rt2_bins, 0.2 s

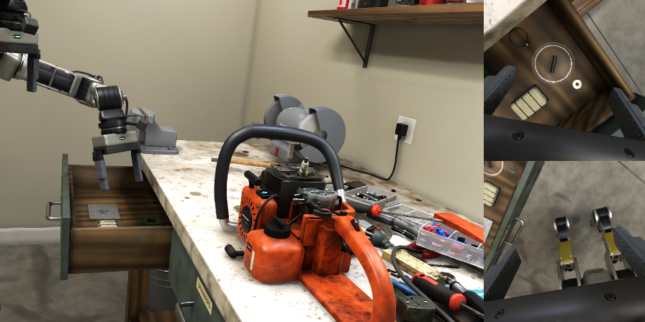R 336 60 1089, 0 0 -100, 0 -100 0, 110. L 486 270 870, 31 -3 -95, -9 -100 0, 110. Camera 1173 -634 1233, -37 90 -24, 90 41 13

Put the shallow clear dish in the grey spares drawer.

1 128 128 128 128 128 128 0 128 128 128 128 128 128 1
